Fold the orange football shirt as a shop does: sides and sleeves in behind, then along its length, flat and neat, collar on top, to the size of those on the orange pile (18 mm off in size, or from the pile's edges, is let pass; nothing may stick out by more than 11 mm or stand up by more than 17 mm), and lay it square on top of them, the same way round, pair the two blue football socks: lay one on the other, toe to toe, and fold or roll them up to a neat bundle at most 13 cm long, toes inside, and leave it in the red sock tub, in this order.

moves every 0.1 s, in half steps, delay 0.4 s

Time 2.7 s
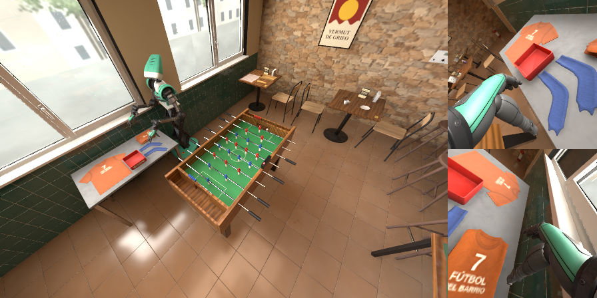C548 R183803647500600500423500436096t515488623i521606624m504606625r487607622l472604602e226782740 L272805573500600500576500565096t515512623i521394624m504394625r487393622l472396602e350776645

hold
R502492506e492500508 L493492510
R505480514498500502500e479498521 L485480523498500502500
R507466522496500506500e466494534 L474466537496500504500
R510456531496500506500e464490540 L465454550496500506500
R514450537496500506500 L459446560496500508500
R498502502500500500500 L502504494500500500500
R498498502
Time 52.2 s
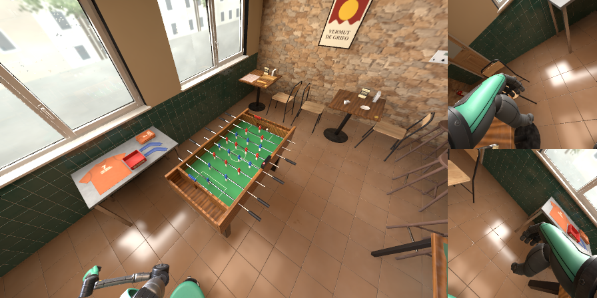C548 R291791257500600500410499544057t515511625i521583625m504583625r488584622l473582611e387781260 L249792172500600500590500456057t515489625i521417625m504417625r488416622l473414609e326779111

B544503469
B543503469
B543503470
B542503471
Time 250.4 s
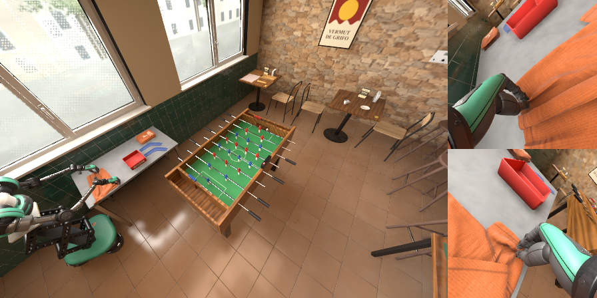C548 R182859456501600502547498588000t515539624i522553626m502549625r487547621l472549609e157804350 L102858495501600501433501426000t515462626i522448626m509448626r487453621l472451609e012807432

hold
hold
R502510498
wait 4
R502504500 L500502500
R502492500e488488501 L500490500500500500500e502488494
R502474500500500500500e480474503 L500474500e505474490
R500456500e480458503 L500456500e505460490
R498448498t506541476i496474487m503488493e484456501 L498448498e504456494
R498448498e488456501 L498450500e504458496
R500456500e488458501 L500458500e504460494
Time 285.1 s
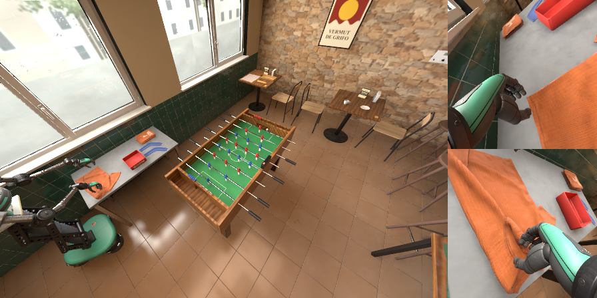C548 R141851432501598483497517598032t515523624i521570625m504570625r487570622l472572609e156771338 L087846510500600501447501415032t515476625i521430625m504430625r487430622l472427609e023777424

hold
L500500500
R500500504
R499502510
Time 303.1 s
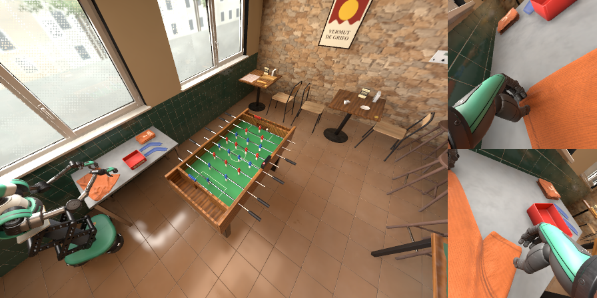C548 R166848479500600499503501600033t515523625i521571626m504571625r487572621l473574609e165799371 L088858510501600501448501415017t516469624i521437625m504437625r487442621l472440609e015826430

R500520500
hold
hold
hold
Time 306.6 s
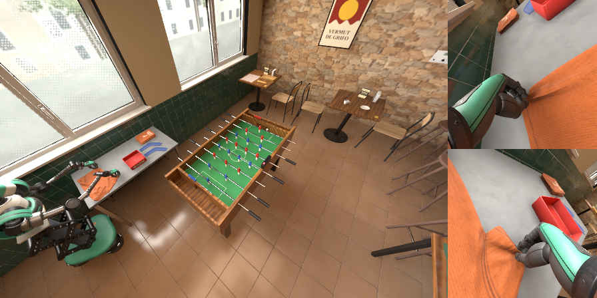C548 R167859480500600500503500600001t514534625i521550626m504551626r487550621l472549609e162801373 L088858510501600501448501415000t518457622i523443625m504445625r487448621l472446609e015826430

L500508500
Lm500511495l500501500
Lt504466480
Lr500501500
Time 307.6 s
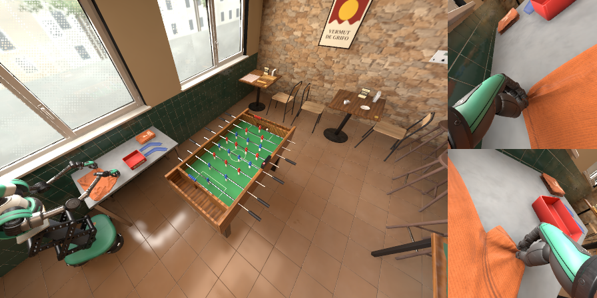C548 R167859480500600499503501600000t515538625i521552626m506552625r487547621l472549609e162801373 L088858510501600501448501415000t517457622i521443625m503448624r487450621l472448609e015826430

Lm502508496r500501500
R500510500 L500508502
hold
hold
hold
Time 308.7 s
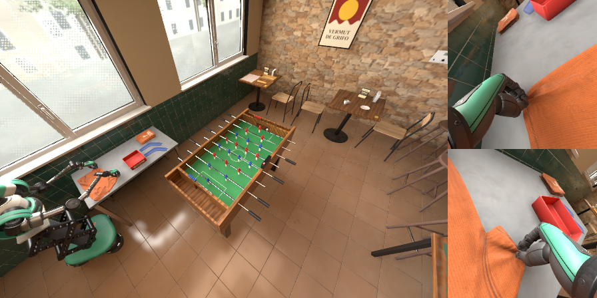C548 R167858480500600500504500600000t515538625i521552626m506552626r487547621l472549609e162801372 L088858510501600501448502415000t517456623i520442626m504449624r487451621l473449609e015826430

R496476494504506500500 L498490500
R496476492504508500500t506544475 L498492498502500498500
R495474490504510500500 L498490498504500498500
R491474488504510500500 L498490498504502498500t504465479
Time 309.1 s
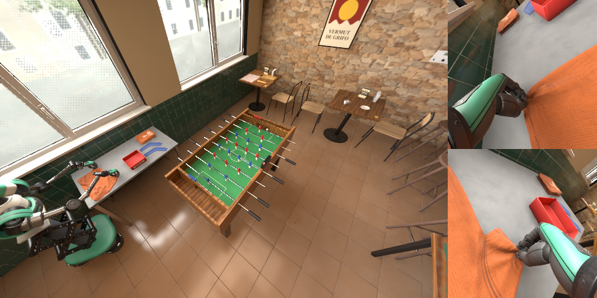C548 R167855479500600501507499600000t514538625i521552626m502550625r487547621l472549609e165802369 L088857510501600501448502415000t517456623i520442626m504449624r487451621l473449609e014826430

R489472485504512498500 L498490498504502498500
R487472481504514498500 L498492496504502498500
R485474477504514498500 L496492496504502498500
R483476475504514500500 L496492496504500496500
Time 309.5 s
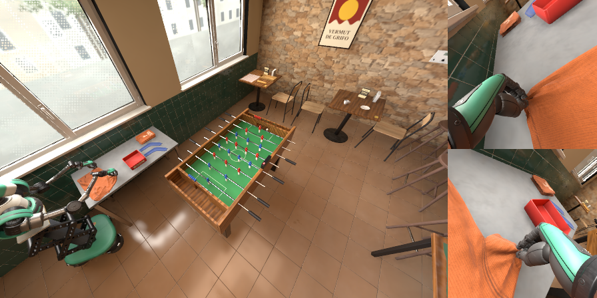C548 R166849477500600505513495599000t515539625i522552626m502550625r487547621l472549609e167803366 L087855510502600504448505415000t517456623i520443626m504449624r487451621l473449609e013826429

R483478475504514500500 L496492494504500496500
R481482473504516498500 L494494492504502496500
R479484471504520496500 L494492494504502496500
R476486469506522498500 L494494492504502496500
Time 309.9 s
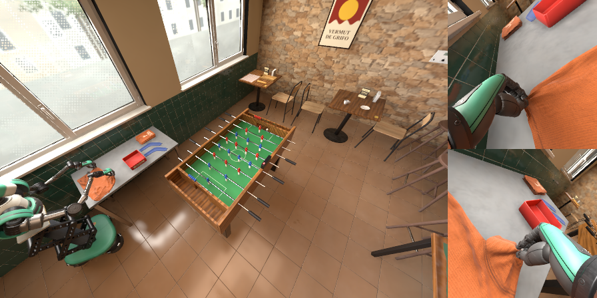C548 R163843473502600508523492597000t515539625i522552626m502550625r487547621l472549609e170805361 L087853510504600507447508416000t517456623i520442626m504449624r487451621l473449609e011826428

R478486469506522498500e503510484 L495494490506502496500
R476488467504522496500 L493494490506502496500
R476490467504522496500 L493496490506500496500
R474494465504522498500 L493498490504500498500
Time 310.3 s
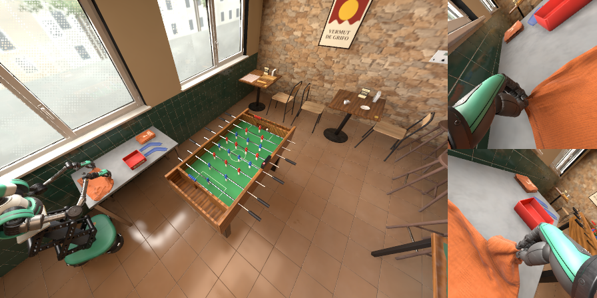C548 R159840467505599512536488593000t515539625i522552626m502550625r487547621l472549609e170808357 L086852508507599510446512416000t517456623i520442626m504449624r487451621l473449609e009826425

R474498467504520496500 L493498490504502496500
R476502467504520496500 L493500490506502496500
R476506467504522496500 L495500488506502496500
R474510467504522496500 L495500488504500496500
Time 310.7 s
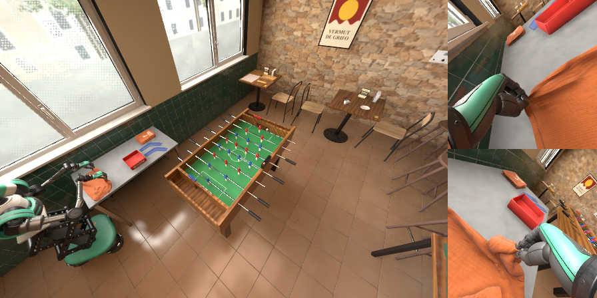C548 R154837460509599515550483585000t515539625i522552626m502550625r487547621l472549609e169811354 L084851506510598515446517417000t517456623i520442626m504449624r487451621l473449609e006827422

R474512469504520494500 L493502490504500496500
R475512471504518494500 L493502490506502496500
R477514473504518496500 L495502490506502496500
R479516473502520496500e484512501 L495502490504502496500
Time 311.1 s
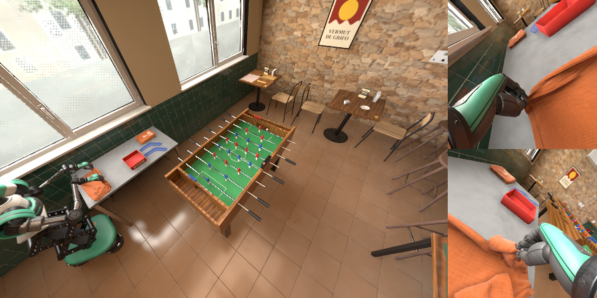C548 R149838453514598517563478575000t515539625i522552626m502550625r487547621l472549609e166816352 L083851504512598518446522419000t517456623i520442626m504448624r487451621l473449609e003827417

R481516475502518496500e486510503 L495504490504502496500
R483518477502516494500 L494506492504502496500
R483522479502514494500 L494506494504500498500
R485524481502514496500 L494504494504500498500
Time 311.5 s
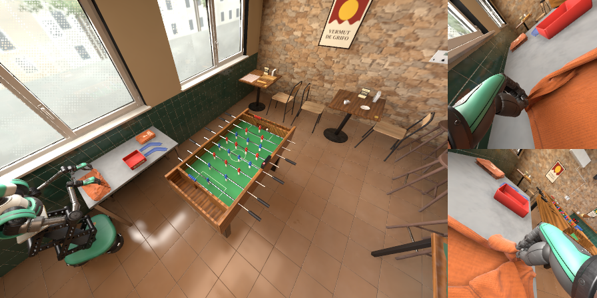C548 R144841447519596518572474565000t514539625i522552626m502550625r487547621l472549609e163819351 L082851502515596522446527420000t517456623i520442626m504448624r487451621l473449609e001827413

R489524483502514496500 L496504494504502496500
R489522483502512496500 L496506494504502496500
R491520486502510496500 L496506494504500496500
R491520490502508496500 L496506494504500498500
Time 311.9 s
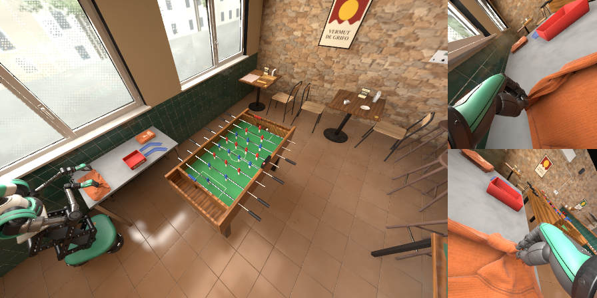C548 R141844442525595518578469555000t514539625i522552626m502550625r487547621l472549609e159822351 L080852501517595525446530422000t517456623i520442626m504448624r487451621l473449609e000827410

R494518492502506496500 L498506496504500498500
R494518494502504496500 L498506496
R496516494 L498506496502500498500
R496512496500502498500 L498504496502500498500
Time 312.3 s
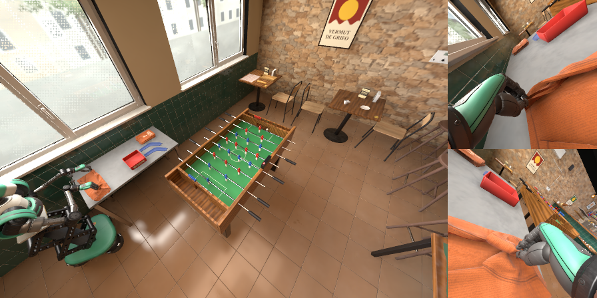C548 R139849439529594517581466548000t514539625i522552626m502550625r487547621l472549609e156824351 L080854499520594528446534423000t518455623i520442626m504448624r487451621l473449609e000827406

R498508498500502498500
hold
hold
hold
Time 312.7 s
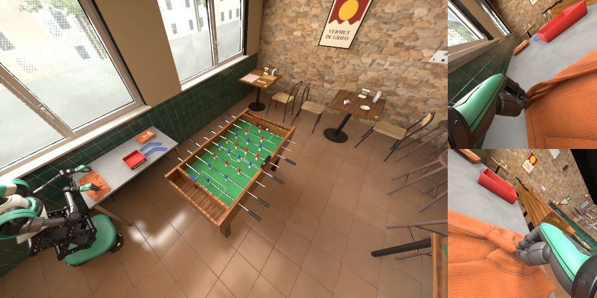C548 R138852438531593518582464545000t514539625i522552626m502550625r487547621l472549609e155825350 L079855499521593530446536424000t518455623i520442626m504448624r487451621l473449609e000827405

R502498500500500502500t506540478i497476488m503490495r500502501l500501500 Lt503469482i499523490m500507496r500499501l499499500
Rt503521490i499493497m502501498r500509501l498508501 L500498500t500487493i500510495m500496499r499489502l498490501
R500498500498500504500t501493499i500514500m501518501r498524501l498520501 L500498500498500502500t497515501i500490499m500483501r499476502l498480501
R500496500t500476500i499523500m501526501r499527501l500527500 L498496500t496530502i499483499m500477501r499473501l500477500
R500496500498500504500t501472500i499523499m501525500r501518500 L500496500498500502500t497533502i499479499m500480501r501482499
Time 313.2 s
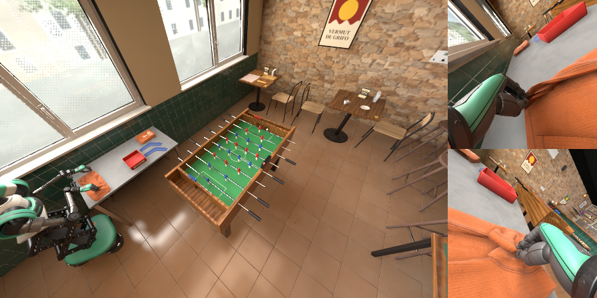C548 R138854437532593518582463545000t514539625i522552626m502550625r487547621l472549609e154825350 L079855499521593530446537424000t518455623i520442626m504448624r487451621l473449609e000828404

Rt500479500i499517498m502514499r502510499 Lt499521501i500486500m500486500r501491498l501490499
R500498498498500504500t500493500i500506499m501505500r501505499l501506499 L500498500498502502500t500506500i500495500m500494500l501494499
R500496500
R502496500500500504500 L500498500498500500500
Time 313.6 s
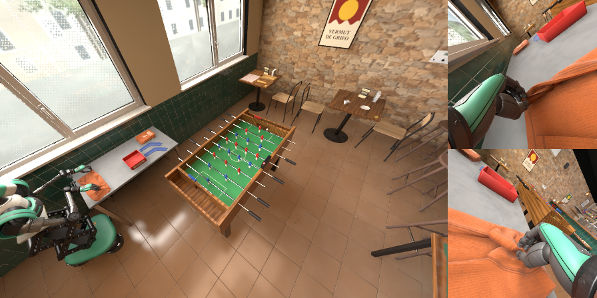C548 R138853437530594516582466545025t515528624i521568626m503569626r486571623l471571610e154825350 L079855499520593529446535424026t515472624i521431625m504431625r486427623l471428610e000827405

R502496500500500504500t500501500 L500498498498500502500
R500498500498500504500 L500496498498500502500
R500498500 L498498500498500502500
R500498500498500502500 L498498500
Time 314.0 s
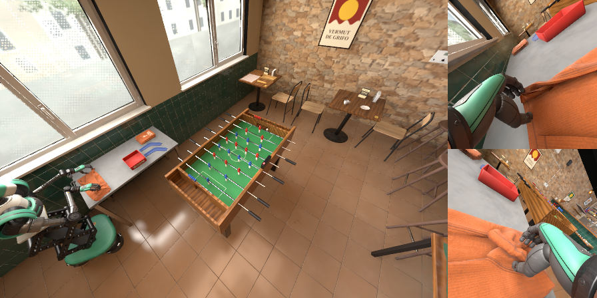C548 R138853437528595515583468545048t515515624i521578625m504578626r487578622l472580609e154825350 L079854499520594528445534424047t515485624i521422625m504422625r487422621l472420609e000827406

R500496500498500504500e506494504 L500498500498500502500
hold
hold
hold
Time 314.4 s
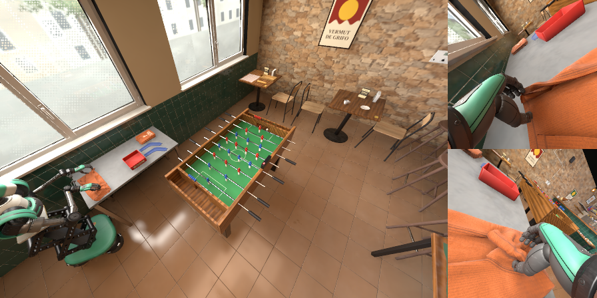C548 R138852437525596514584471546047t515516624i521578625m504578626r487578622l472580609e154825350 L079854498518595526445532423047t515484624i521422625m504422625r487422621l472420609e000827407

hold
R500492502498502502500t500505500i500495500m500494500r500494500l500495500 L500490500498500500500
R502484504498504504500 L500480500494500504500
R504478506498504508500t500505500i500495500m500494500r500494500l500495500 L502472500492500506500
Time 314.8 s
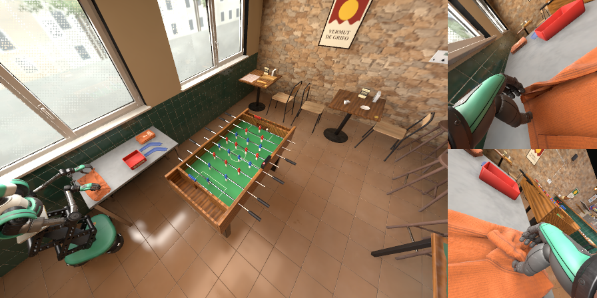C548 R138852437524596513584473546047t515516624i521578625m504578626r487578622l472580609e155825350 L079854498518595525445531423047t515484624i521422625m504422625r487422621l472420609e000827407

R503478510495504510500t500504500i500495500m500494500r500495500l501495500 L504468500492500506500
R505478514493506512500t500504500i500495500l501495500 L504468500490500507500
R507482516493508512500t500504500 L504470502490500509500
R509490520493510514500i500499500 L510476507488500509500
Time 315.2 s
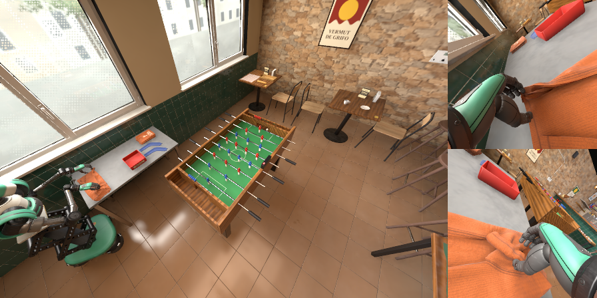C548 R138849438521597512586476545038t515520624i521573625m504572626r487572622l472575609e154824352 L079850498516596522444527422047t515484624i521422625m504422625r487422621l472420609e000826410

R509496524493510518500t500509498i500496499m500498499 L517480511486500509500
R510502531493512520500t500501500i500499500m500500499 L527484519483500511500
R512506535493514520500i500500501m500501500 L533486526485500511500
R511510529493512518500i500502501 L531492526486500509500
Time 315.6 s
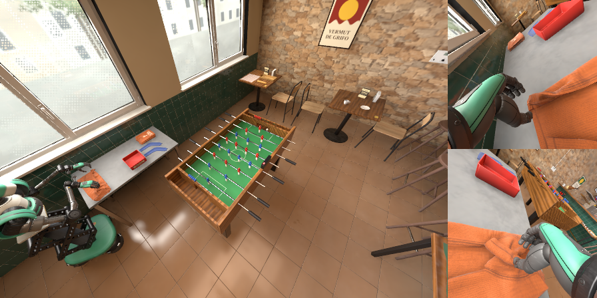C548 R139846441514599507590484541029t515524624i521569625m504568626r487569622l473571609e153823355 L080845498511598515443519420047t515484624i521422625m504422625r487422621l472420609e000825416

R509512520495510514500i500501500 L525496521488498509500
R505518512497508510500 L515502513492500508500
R502522506 L510508507496500504500
R500522502500502502500 L506512502498500502500
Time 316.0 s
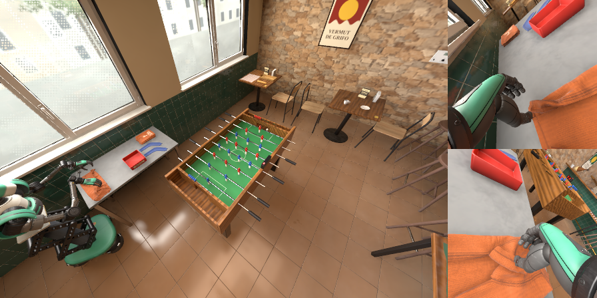C548 R141847448499600499595502533027t515526624i521568626m504568625r487569622l473571609e148821363 L086842503503600502442504419047t515484624i521422625m504422625r487422621l472420609e007822432

R500518500 L504512500498500502500
R502512500
hold
hold
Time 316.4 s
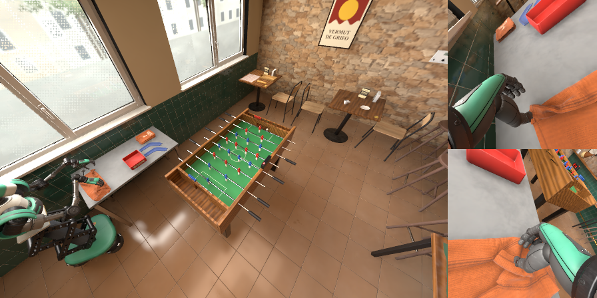C548 R141852450494600498596507529028t515525624i521568625m504569625r487569622l473571609e146821364 L089843504499600498442497418047t515484624i521422625m504422625r487422621l472420609e011821436

hold
R500502500500500502500
R502508500500500504500 L500500500
R502512500498500504500
R502512500498500504500
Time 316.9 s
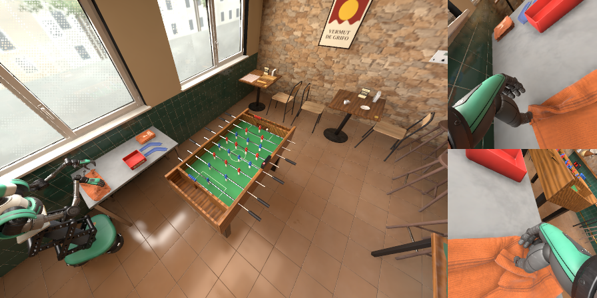C548 R141853450494600498596507529028t515525624i521568625m504569625r487569622l473571609e146822363 L089844504498600497442496418047t515484624i521422625m504422625r487422621l472420609e012821436

R502510500500500506500
R502510500
R502506500498500502500
hold
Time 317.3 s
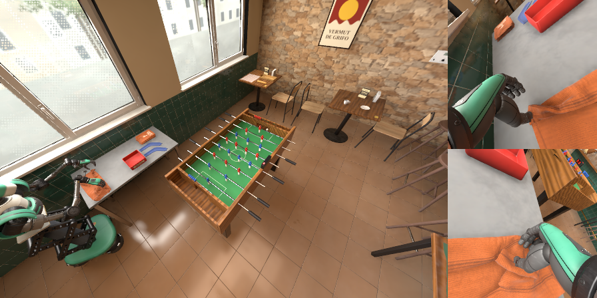C548 R142855450491600497595510529028t515525624i521568625m504569625r487569622l473571609e146822363 L089844505498600497442497418047t515484624i521422625m504422625r487422621l472420609e012821436

hold
Rr500500499
hold
R500502498
